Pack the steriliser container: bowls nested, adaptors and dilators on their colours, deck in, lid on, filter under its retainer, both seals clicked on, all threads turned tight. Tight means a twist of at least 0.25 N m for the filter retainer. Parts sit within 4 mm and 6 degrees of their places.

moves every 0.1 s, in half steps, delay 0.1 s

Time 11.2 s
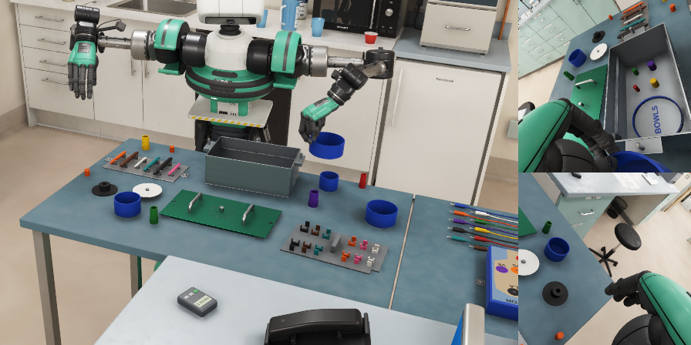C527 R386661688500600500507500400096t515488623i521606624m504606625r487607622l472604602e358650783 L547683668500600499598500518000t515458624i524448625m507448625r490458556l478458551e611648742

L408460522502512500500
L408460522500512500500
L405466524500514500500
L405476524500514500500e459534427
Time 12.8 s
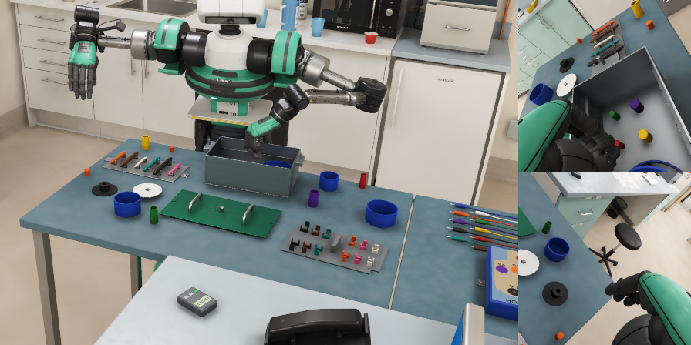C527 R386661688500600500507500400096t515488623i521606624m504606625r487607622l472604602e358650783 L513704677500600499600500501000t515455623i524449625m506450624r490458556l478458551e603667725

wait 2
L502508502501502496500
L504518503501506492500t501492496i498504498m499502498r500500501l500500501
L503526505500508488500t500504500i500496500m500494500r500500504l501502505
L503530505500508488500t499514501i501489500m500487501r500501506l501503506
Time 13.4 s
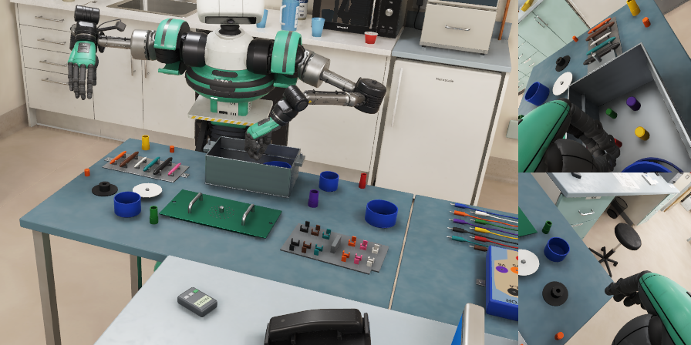C527 R386661688500600500507500400096t515488623i521606624m504606625r487607622l472604602e358650783 L514706677503600500600497499000t515455623i523448625m506449624r490457557l478458551e602669723

L505526505502506490500t499516502i501488501m500488502r500502508l501502506
L504518503501506492500t500511501i500491500
L502510502r500501503l500500503
hold
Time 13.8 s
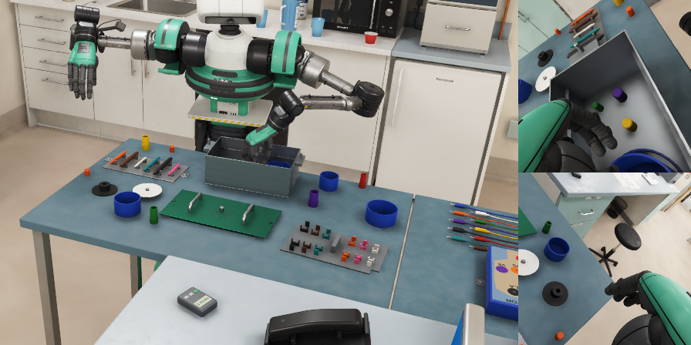C527 R386661687500600500507500400096t515488623i521606624m504606625r487607622l472604602e358650783 L515711678510599500599490494018t515470624i524436625m506436626r490459565l479461558e600670722

hold
Lt500501501r500500501
L500500500t500498501i500502501m501503500
L500512500t500496500i500504500m501505499
L500524502t500494500i500505500m500506500
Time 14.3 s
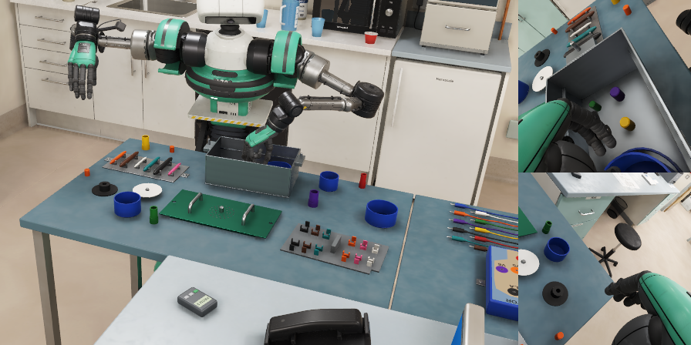C527 R386661688500600500507500400096t515488623i521606624m504606625r487607622l472604602e358650783 L515712678511599500599489494015t515468625i524437626m507439625r490459566l478461560e600671722

L500526502t500495500i500506500m500505500
L502522500t500496500i500505500m500505500
L502512500t500495500i500506500m500506500
Lt500495500i500506500m500505500
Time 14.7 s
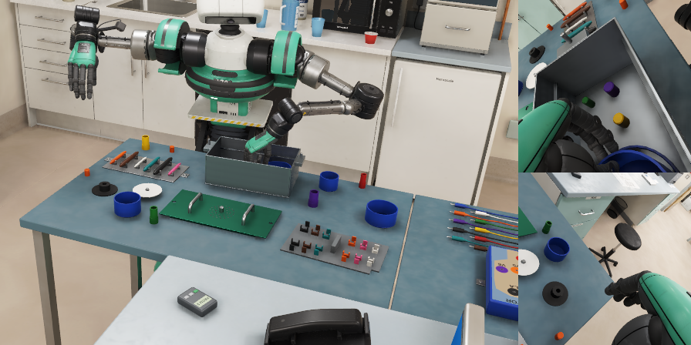C527 R386661687500600500507500400096t515488623i521606624m504606625r487607622l472604602e358650783 L515717678510599500599490494002t515463625i524444626m507445626r490459566l478461560e601672723

Lt500495500i500506500m500504500
L500500500t500497499i499502499m500502499
Lt501491496i498504497m499505497r500500498l501499498
Lt502485493i498506496m499507495r500500497
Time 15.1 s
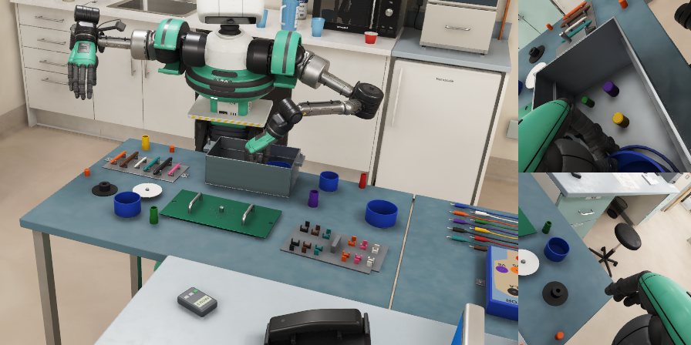C527 R386661688500600500507500400096t515488623i521606624m504606625r487607622l472604602e358650783 L515717678510599500599490494000t515460624i523448626m506448625r490459566l479461559e601672723

Lt502483493i498507496m499507496r500500497l501500497
L500498500r500500497l501500497
L500486502m499508497r500500497
L498476502499500504500r500500497l500500498
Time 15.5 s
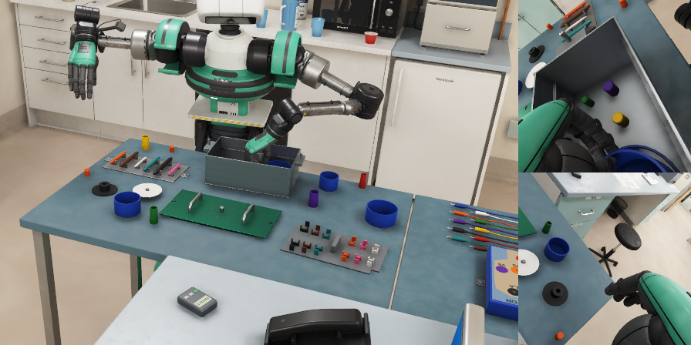C527 R386661687500600500507500400096t515488623i521606624m504606625r487607622l472604602e358650783 L515716679510599500599490494000t515459624i523447625m506448625r490459562l479460556e601671723

L496480499500500510500r500500497l500500498
L494488499500500514500
L496494499500500512500t501485494m500507496r500499497l500499498
L496496501500500510500
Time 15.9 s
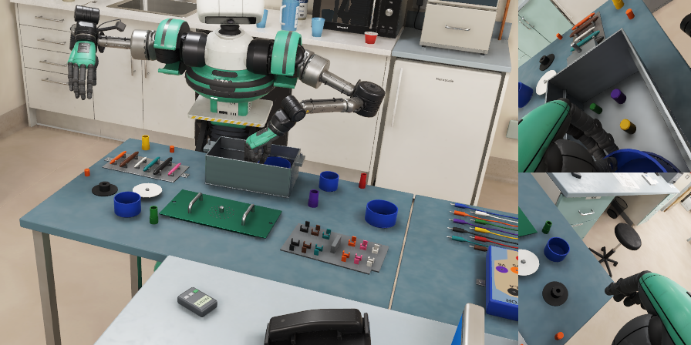C527 R386661687500600500507500400096t515488623i521606624m504606625r487607622l472604602e358650783 L514713678502600500600498494000t515459624i523447625m506449625r490459559l479460553e602670725

hold
Lr500499498l500499499
hold
hold
L498506498496500499500
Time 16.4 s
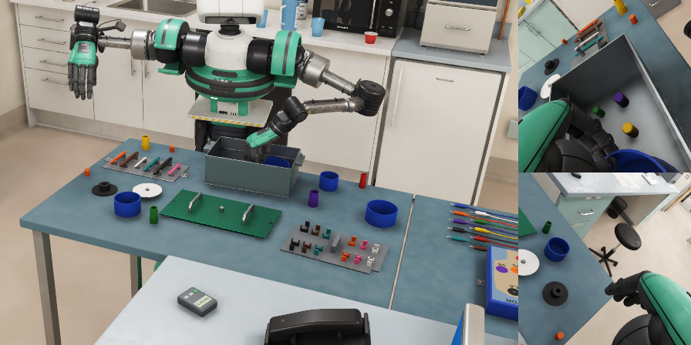C527 R386661687500600500507500400096t515488623i521606624m504606625r487607622l472604602e358650783 L513713679500600500600500494000t515459624i523448625m506449625r490458556l478459552e602670725

L498514498492500499500
L498520500
L500520500
L500512500
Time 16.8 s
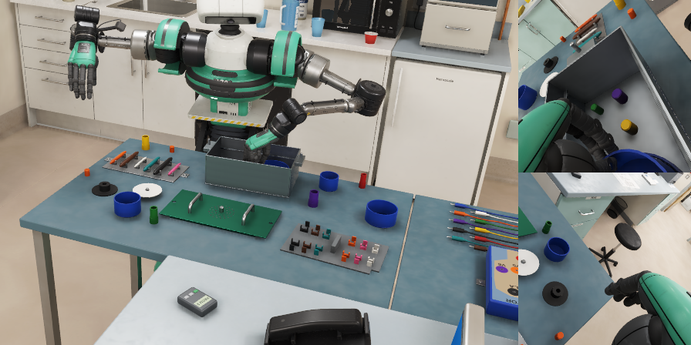C527 R386661688500600500507500400096t515488623i521606624m504606625r487607622l472604602e358650783 L513716678500600497600499494000t515459624i523448625m506449625r490458556l478459551e603671726

L500504500
hold
hold
Lt500493497i499504498m500504498
L500500500500500498500t501500500i500501500m500501500
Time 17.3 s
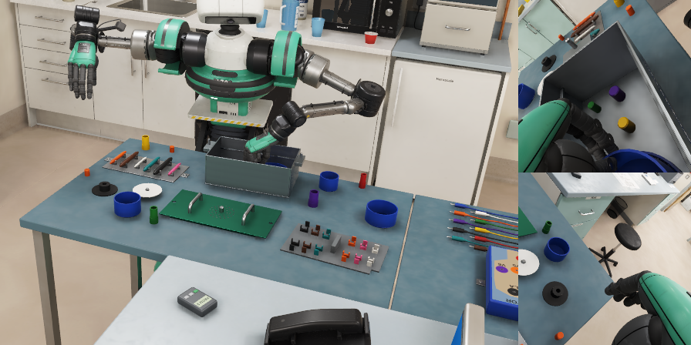C527 R386661688500600500507500400096t515488623i521606624m504606625r487607622l472604602e358650783 L513717678500600496600500494000t515459624i523448625m506449625r490458556l478459551e603671726

L500498500t500501500i500499500m500499500
L500494500t500501500i500498500m500498500
L500478500t500501500i500497500m500497500
L500458500t500502500i500497500m500497500e503482494
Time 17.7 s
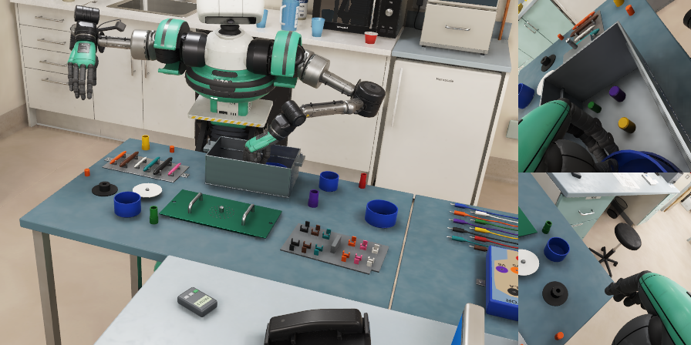C527 R386661687500600500507500400096t515488623i521606624m504606625r487607622l472604602e358650783 L513715678501600497600499494001t515461624i523445625m506446625r490458556l478459551e602670725

L502432500t500508500i500491500m500490500r500500503l500501502
L504414499500498500500t500509500i500491500m500490500r500501504l501503503
L516408488500494500500r500502507l501502505
L534418477500486500500
